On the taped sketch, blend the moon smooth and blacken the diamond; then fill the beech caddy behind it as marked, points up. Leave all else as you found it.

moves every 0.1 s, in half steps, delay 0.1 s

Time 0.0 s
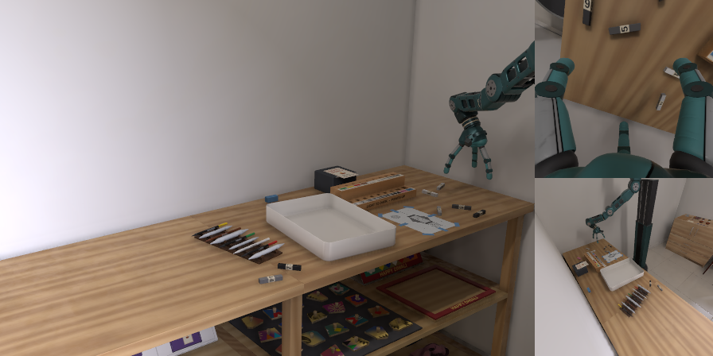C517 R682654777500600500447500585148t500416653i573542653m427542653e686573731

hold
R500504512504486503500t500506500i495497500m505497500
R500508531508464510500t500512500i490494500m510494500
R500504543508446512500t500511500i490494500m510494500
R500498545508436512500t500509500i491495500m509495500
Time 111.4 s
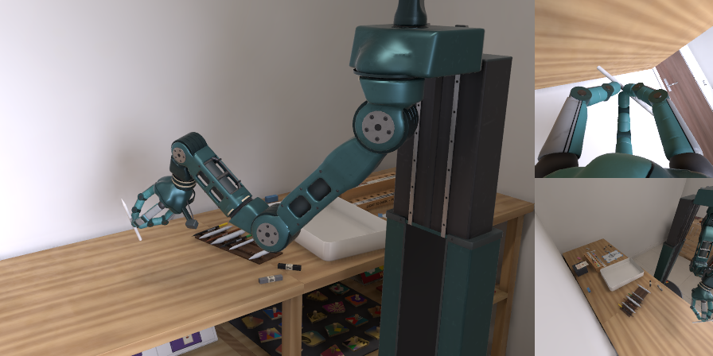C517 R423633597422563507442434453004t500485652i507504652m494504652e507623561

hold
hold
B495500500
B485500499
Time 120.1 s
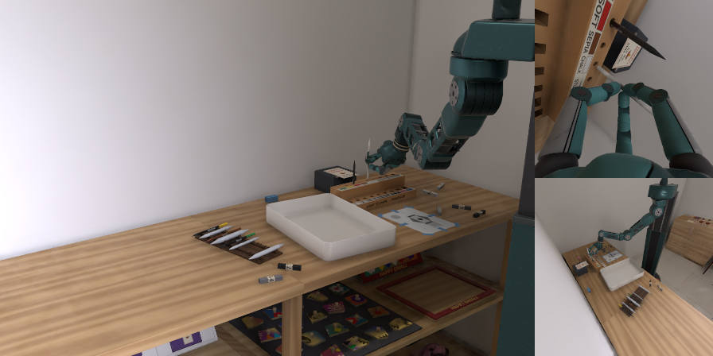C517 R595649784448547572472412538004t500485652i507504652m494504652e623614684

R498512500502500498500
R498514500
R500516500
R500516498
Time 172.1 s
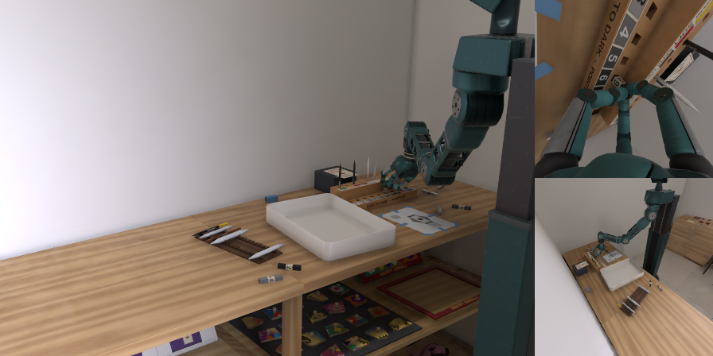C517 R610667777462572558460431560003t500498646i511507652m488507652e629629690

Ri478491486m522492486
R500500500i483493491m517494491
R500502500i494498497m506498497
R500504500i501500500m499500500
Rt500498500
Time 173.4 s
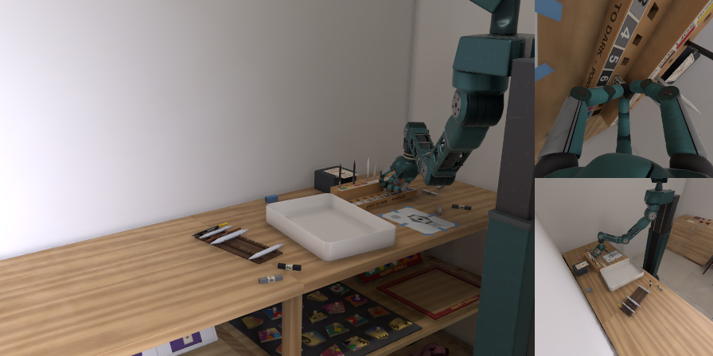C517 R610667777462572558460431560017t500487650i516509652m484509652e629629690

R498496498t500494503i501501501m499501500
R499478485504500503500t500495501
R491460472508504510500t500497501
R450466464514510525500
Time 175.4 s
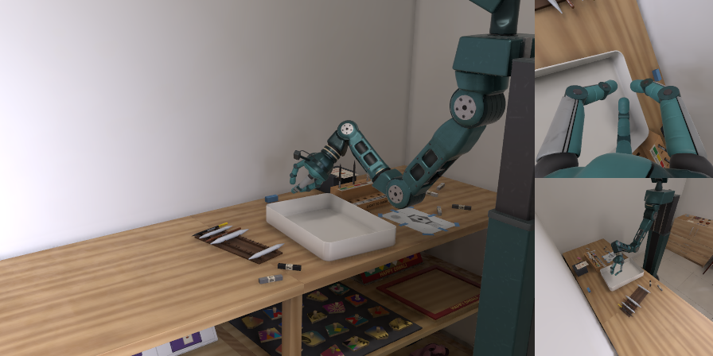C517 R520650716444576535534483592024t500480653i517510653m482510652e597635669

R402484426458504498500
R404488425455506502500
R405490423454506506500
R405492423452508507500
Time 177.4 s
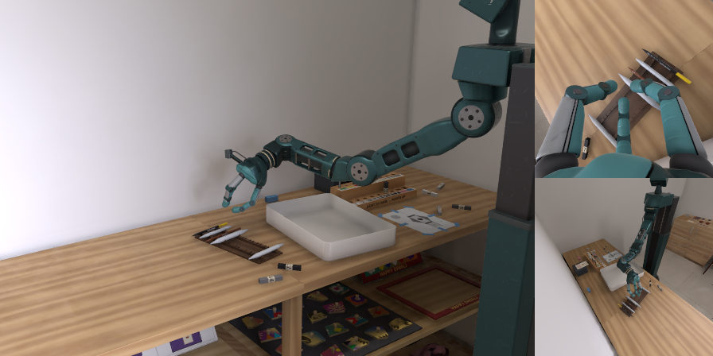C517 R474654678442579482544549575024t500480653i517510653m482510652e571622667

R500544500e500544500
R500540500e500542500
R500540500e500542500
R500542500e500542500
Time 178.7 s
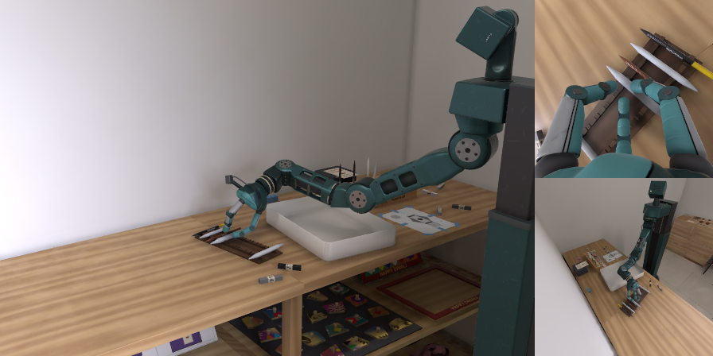C517 R474671678442579482544549575024t500480653i517510653m482510652e571640667

R497508504
R495514505
R495518505
R495518505
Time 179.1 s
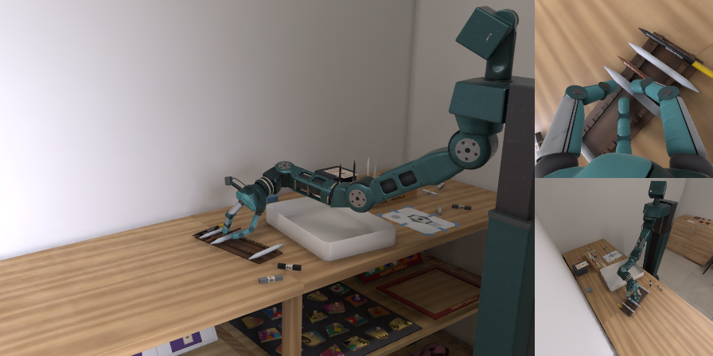C517 R473673679442579482544550575024t500480653i517510653m482510652e570639668

R497514504
R500508502
hold
hold
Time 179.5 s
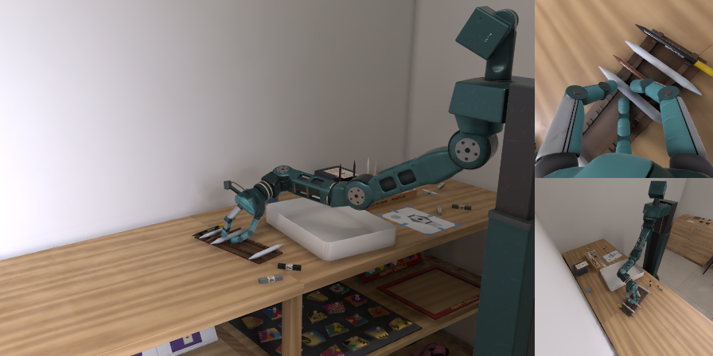C517 R472676679442579482545550574024t500480653i517510653m482510652e570638668

hold
Ri493496500m507496501
hold
Ri492495500m508496500
Ri491495498m508495498
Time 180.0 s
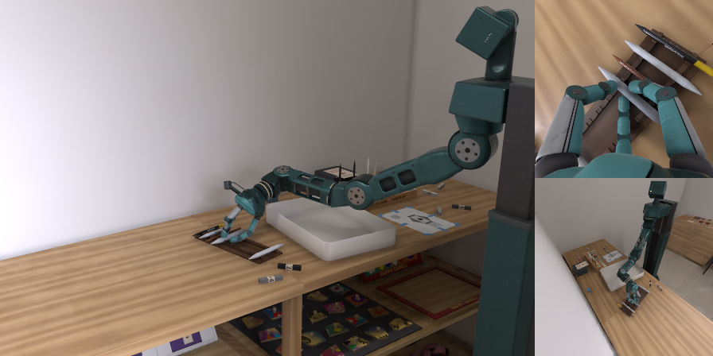C517 R472676679442579482545550575019t500480653i514508654m486508654e570638668

Ri490494497m511493496
Ri489494496
hold
Ri489494495
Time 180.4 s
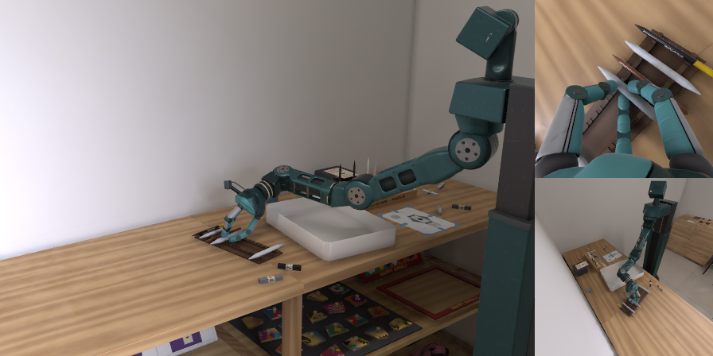C517 R472676679442579482544550575017t500480653i514508656m487507655e570638668

hold
hold
R502474509502498500500
R508448522506496501500
R526442554514492501500
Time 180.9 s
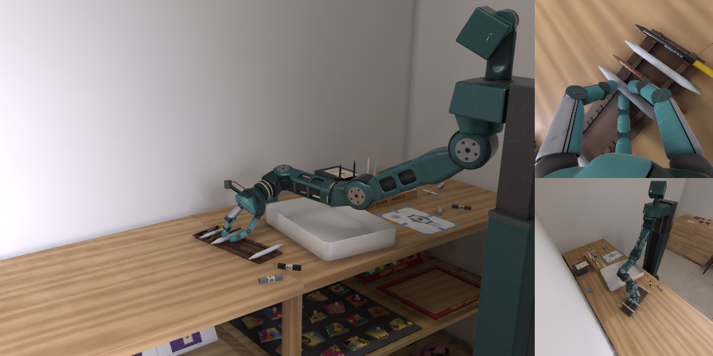C517 R473672681442579482544549576017t500480653i513508656m487507655e570637669

R547452584522488500500
R560460601527486499500
R564468602527486497500
R567472598525486497500
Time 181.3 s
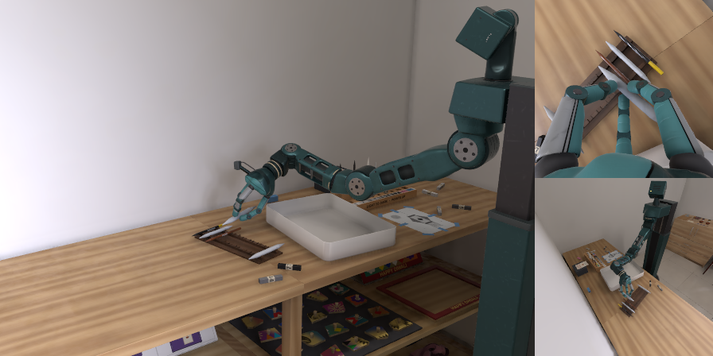C517 R483662699443582491537535586017t500480653i513508656m487507655e574631679

R569472597525486497500
R572474595525488497500
R573474595523490496500
R573476595523492496500
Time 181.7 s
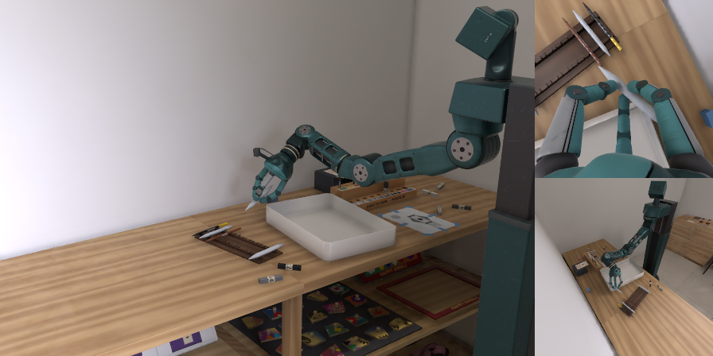C517 R499657720445584501528517594017t500480653i513508656m487507655e580625690

R573476595523494496500
R574476593525496497500
R574476593525496497500
R574476593525496497500
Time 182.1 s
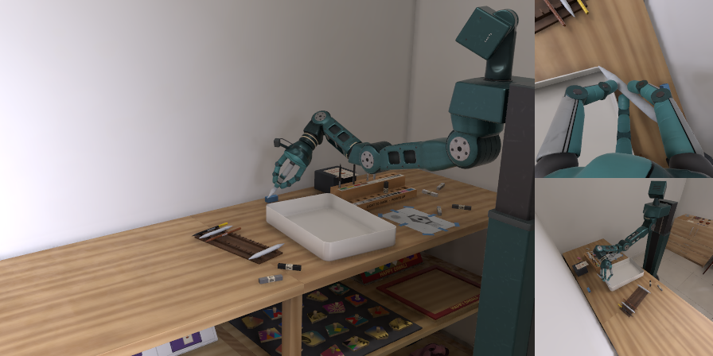C517 R515651742447583514524499597017t500480653i513508656m487507655e587618699

R576474594525498495500
R579474590525498495500
R579470586525498495500
R584466581524498492500
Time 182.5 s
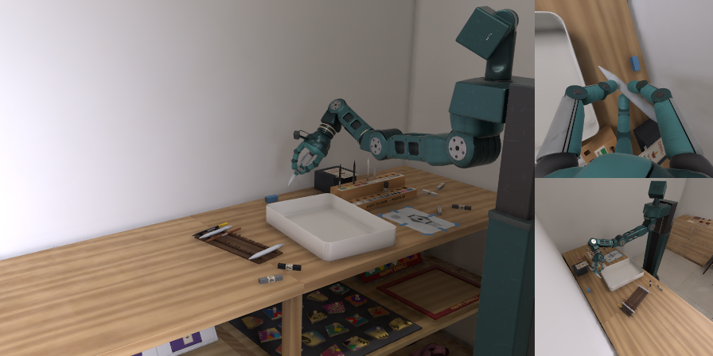C517 R533646762449581528521480596017t500480653i513508656m487507655e596608706

R587464576525496488500
R592462571525494488500
R596462565523494488500
R600468562523494486500
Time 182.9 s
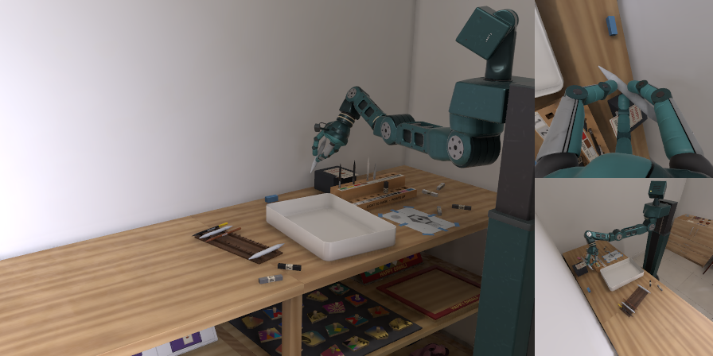C517 R553638779453578541516462591017t500480653i513508656m487507655e605598711

R603472560525492486500
R605482559527490487500
R607490557529490487500
R608502555531488488500
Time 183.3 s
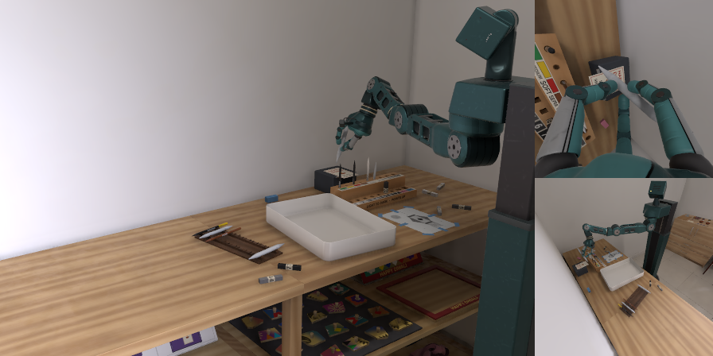C517 R576632792458574553505444583017t500480653i513508656m487507655e616596714

R610510552533488488500
R614520544533488486500
R614526532534488484500
R610532519534488482500
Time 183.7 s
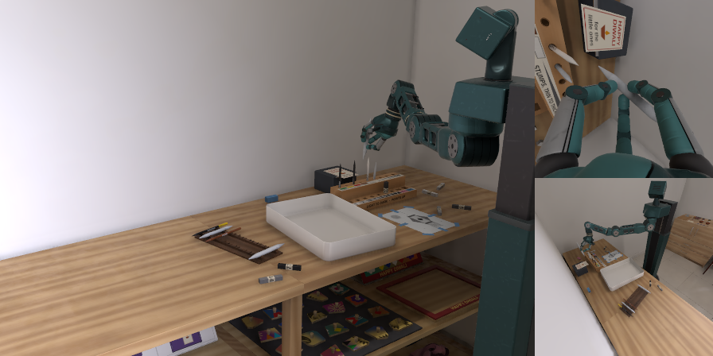C517 R601635802459564565491426567017t500480653i513508655m487507655e628609714

R604538508532488482500
R578540498523490486500
R550542495514494490500
R523538496507498495500
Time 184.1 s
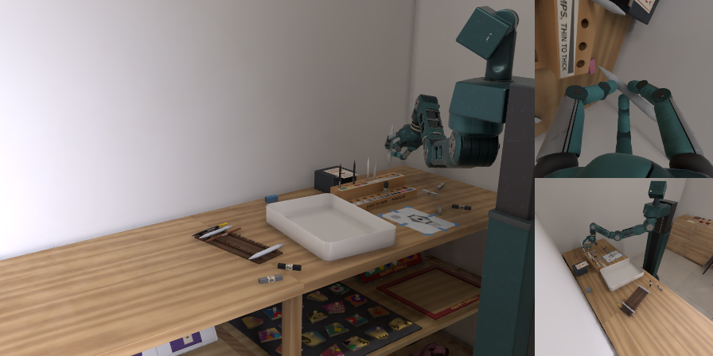C517 R620643804460554574477416549017t500480653i513508656m487507655e637625709

R506532499
R498518500
R498508500
hold
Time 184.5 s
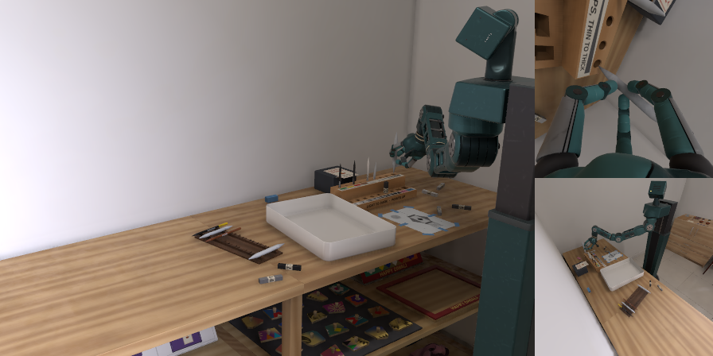C517 R622648804460553575476415547017t500480653i513508656m487507655e637628708

hold
hold
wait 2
R498498500498500500500
R496496501496502499500
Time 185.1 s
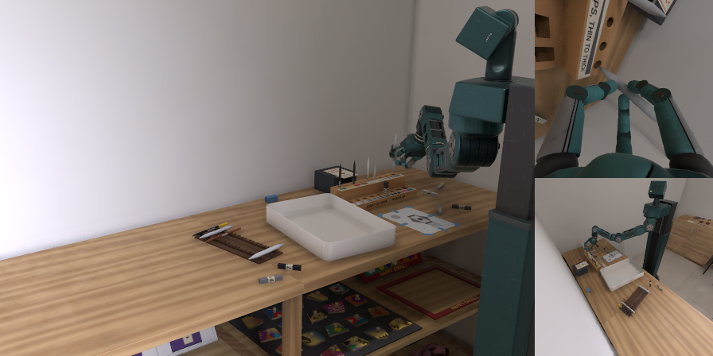C517 R622648804460554574476416548017t500480653i513508656m487507655e637628708

R498502502
R500510500
R500514500
R500516500
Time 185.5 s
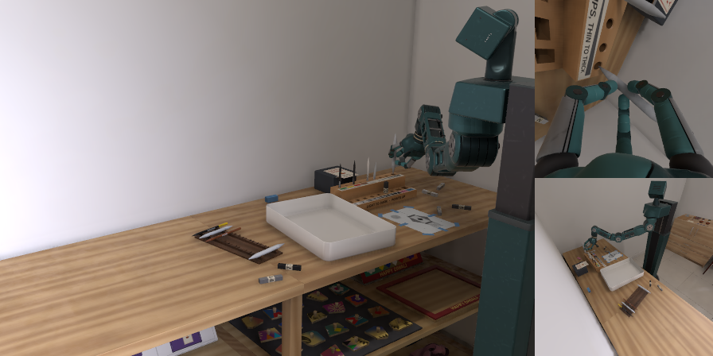C517 R622650804461555574476416549017t500480653i513508656m487507655e637627708

R500522498
R500528498
R500528500
R500526500
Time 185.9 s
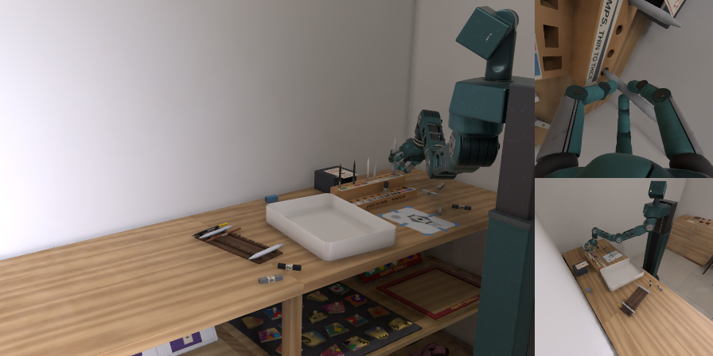C517 R622655804461555574476416549017t500480653i513508656m487507655e637630707

R500522500
R500516500
hold
hold
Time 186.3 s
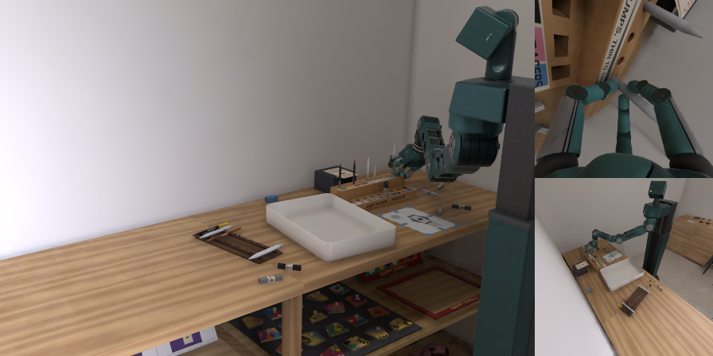C517 R622659804461555574476416549017t500480653i513508656m487507655e637631707

hold
hold
Ri499500500m498501500
Rm496502500
Rm495503500
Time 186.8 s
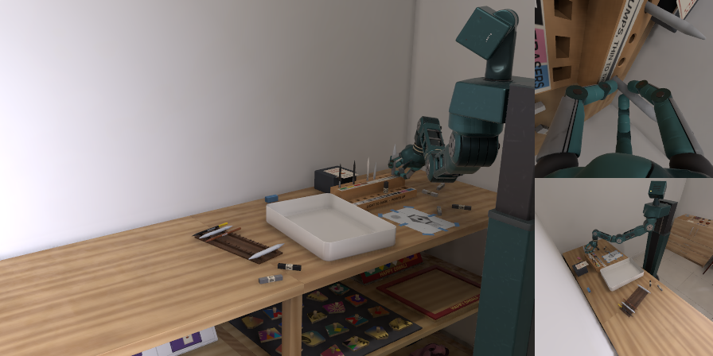C517 R622659804461555574476416549019t500480653i514508656m486508656e637631707

hold
Rm499500500
Ri501501499m502499499
Ri503502498m502499498
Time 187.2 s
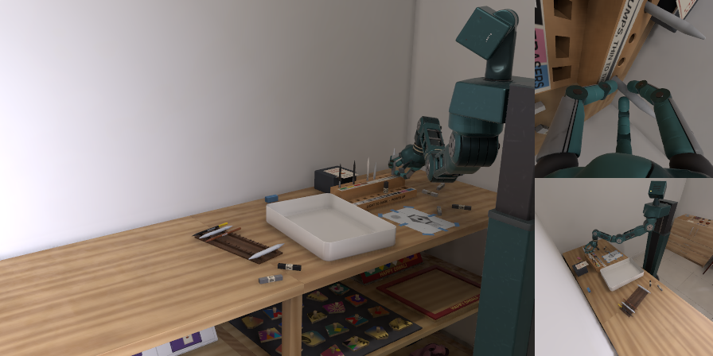C517 R622659804461555574476416549021t500480653i513507656m482510655e637631707

Ri505503499m501500498
Ri503502498
Rm499501499
hold
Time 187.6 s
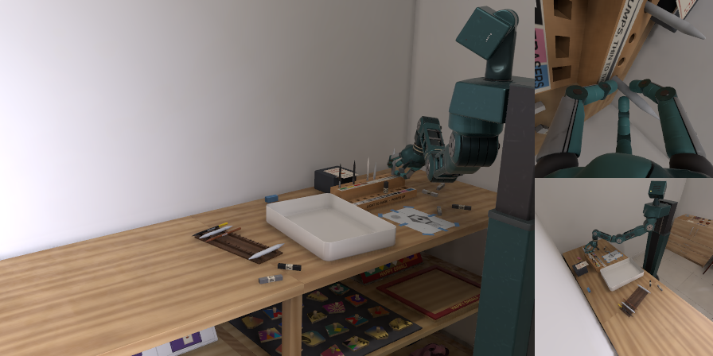C517 R622659804461555574476416549022t500480653i516509653m484509653e637631707

hold
R509474483503496496500t500499500i502501500m498501500
R516444470508492491500t500493500i507504500m493504500
R516422470521480477500t500487500i512507500m489507500
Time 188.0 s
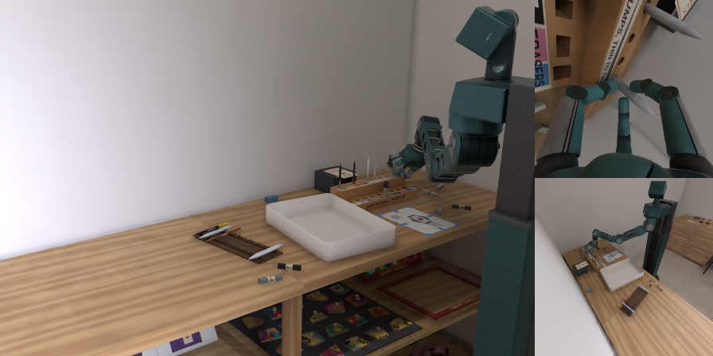C517 R623655802461554574473416547024t500479653i517510653m482510653e637634705

R508414479534468462500t500484500i515509500m485508500
R495418485538460452500t500487500i513507500m488507500
R482430486536458450500
R467440490536456452500
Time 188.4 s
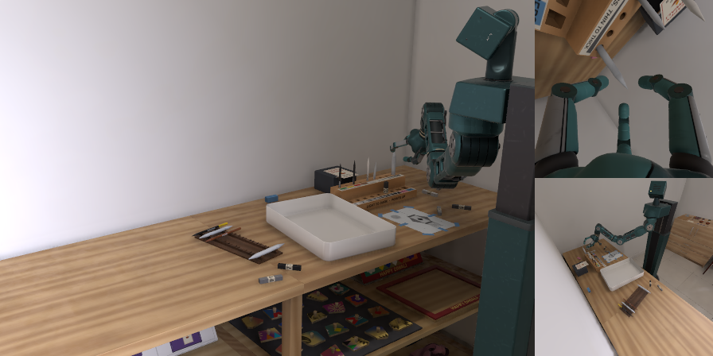C517 R624637797457549576441421517058t500462653i532519653m468518653e635636704

R454452493534456451500
R437464498531454453500
R422474503529450455500
R407484507529448455500
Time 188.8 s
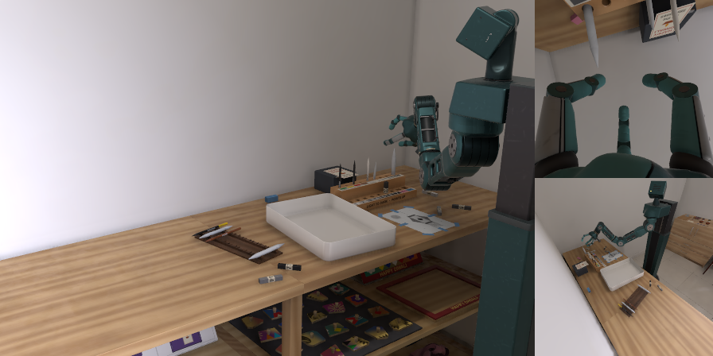C517 R612627796449548571418448475063t500460653i535520653m466520653e628637704

R398492509529450455500
R386502509529450457500
R379506505529450457500
R375514503531452457500
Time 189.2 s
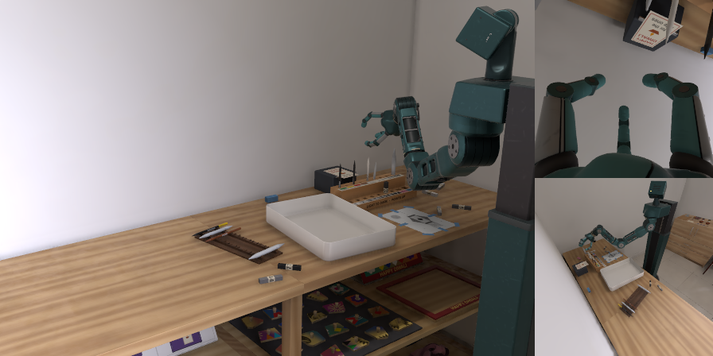C517 R589626798440553560424486437063t500460653i535520653m466520653e617636703

R374520498532456459500
R375526493532462459500
R379532485532466459500
R380538477532470459500
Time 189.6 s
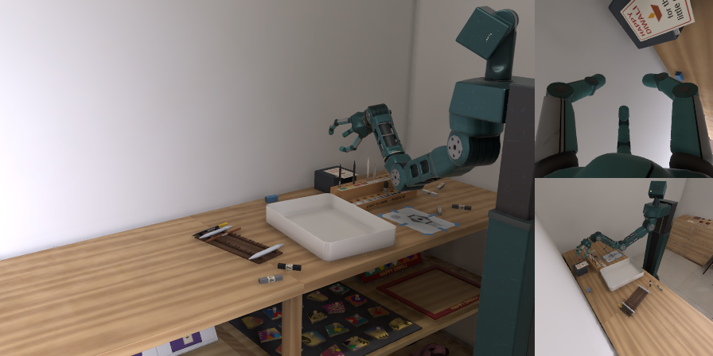C517 R561631797441560554450524417063t500460653i535520653m466520653e604637698

R384544470532472459500
R385548464533474457500
R387550460533476455500
R388550456533474453500
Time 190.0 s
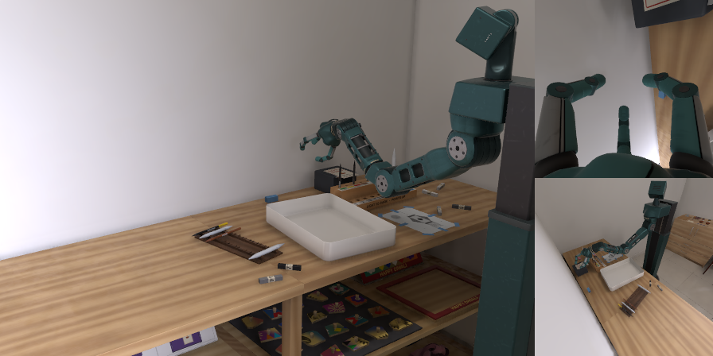C517 R536641790450565557481556419063t500460653i535520653m466520653e592639690

R392550457529470455500
R402546461524470458500
R413538467521470463500
R432530475516474470500
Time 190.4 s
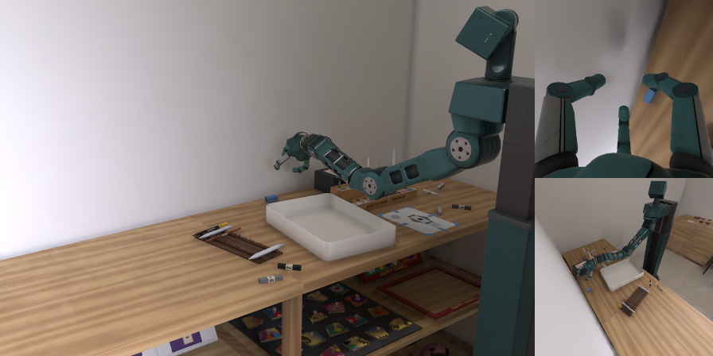C517 R513652782460568561520572433063t500460653i535520653m466520653e582635685

R452520483510480480500
R475510491504490491500
R493504497
hold
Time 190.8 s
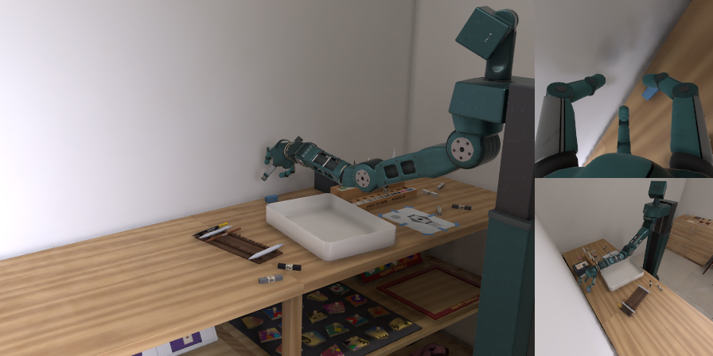C517 R504656779462569561537572441063t500460653i535520653m466520653e579631685

hold
hold
hold
R502510500e500508500
R500526500e500524500
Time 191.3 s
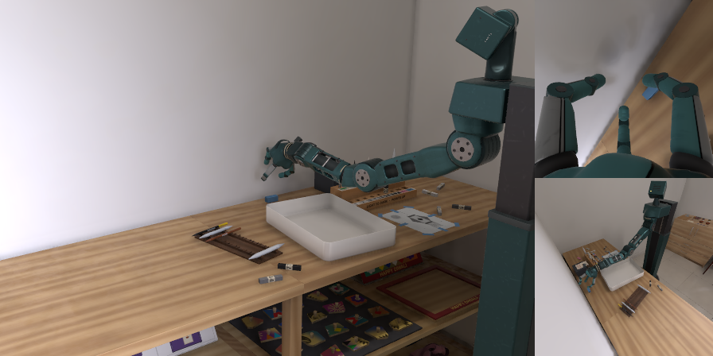C517 R504656779461569561536572441063t500460653i535520653m466520653e579631685

R500542500e500538500
R500550502e500540502
R500546502e500538502
R500540500e500540500
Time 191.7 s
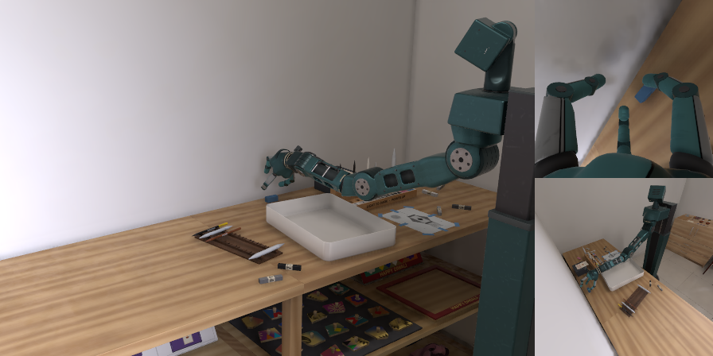C517 R504667779461570561536572441063t500460653i535520653m466520653e579640685

R500538500e500540500
R500532500e500540500
R500516500e500530500
hold
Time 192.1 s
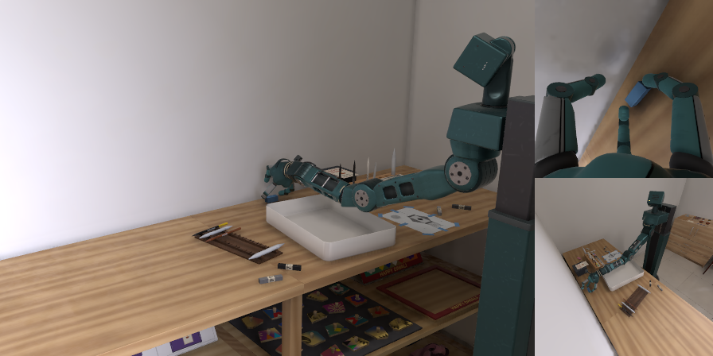C517 R504673779461569561536572441063t500460653i535520653m466520653e579648685

hold
hold
hold
Rt500505500m499501500
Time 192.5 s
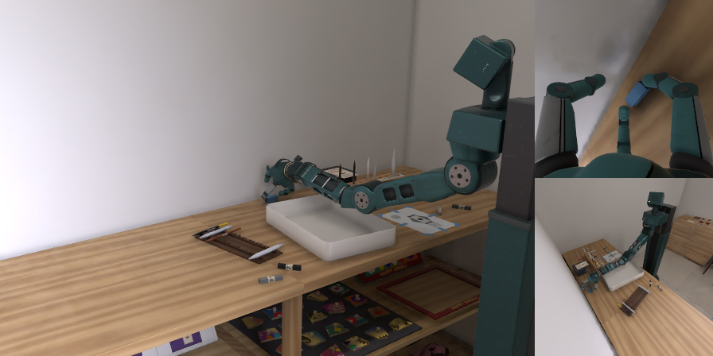C517 R504673779461569561536572441063t500460653i535520653m466520653e579648685

R500502500t500511502
Rt500511502
Rt500513501
Rt500515498
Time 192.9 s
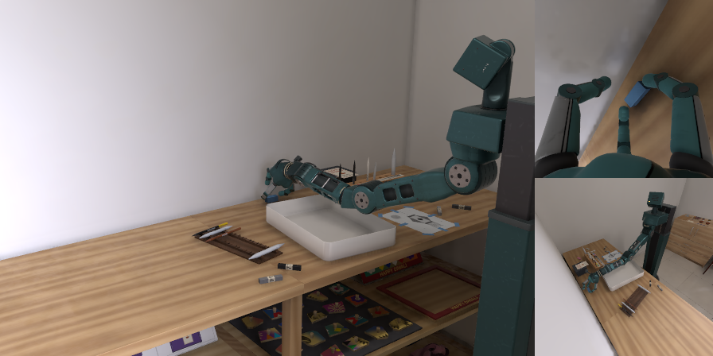C517 R504673779461569561536572441055t500473655i535520653m465520653e579648685

hold
hold
hold
hold
R496502501500498498500
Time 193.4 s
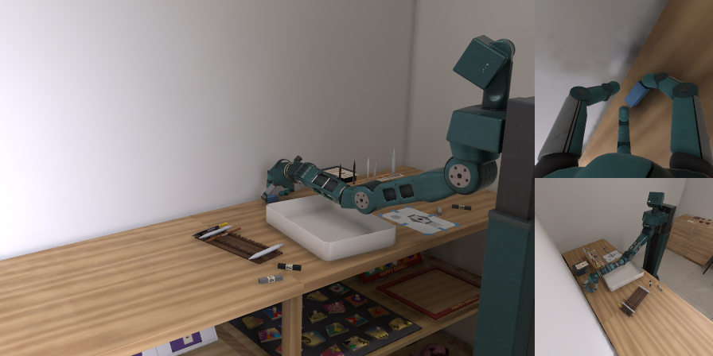C517 R504673779461569561536572441048t500484652i535520653m465520653e579648685

R494506501
R496510501
R498516500
R500514500
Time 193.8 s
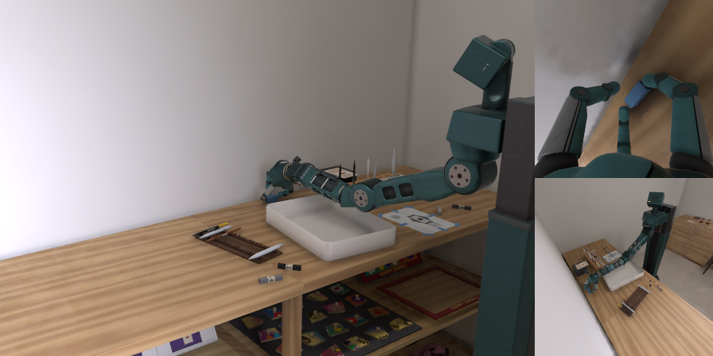C517 R503675779461570560538572441048t500484652i535520653m465520653e578646686

R500512500
hold
R500502500
hold
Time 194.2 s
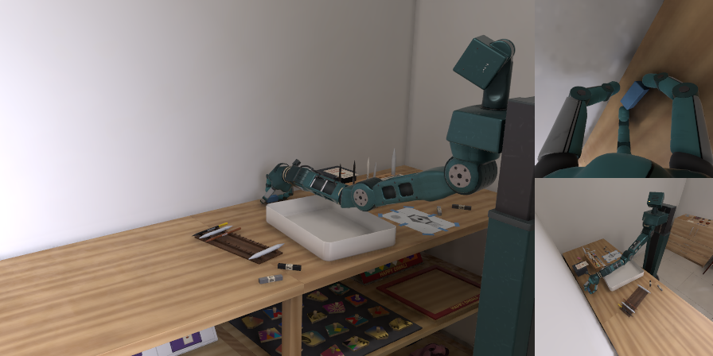C517 R503677779461570561538572441048t500484652i535520653m465520653e578646686

hold
Ri496498502
Rm503498500
Ri496498502m504498502
Ri495497501
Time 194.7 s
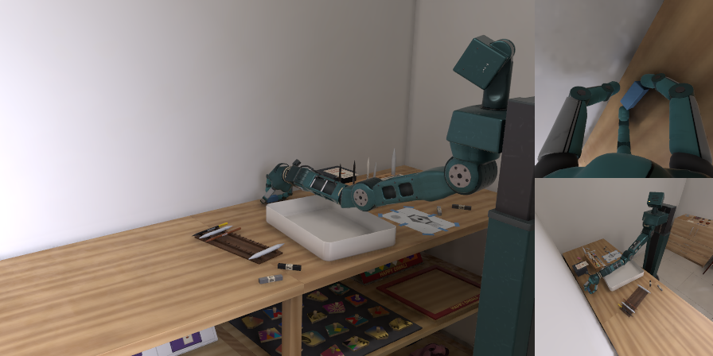C517 R504677779462570561538572441044t500484652i532518655m467519653e578646686

Ri495497501
Ri494496500
Ri492495498
Ri491495498
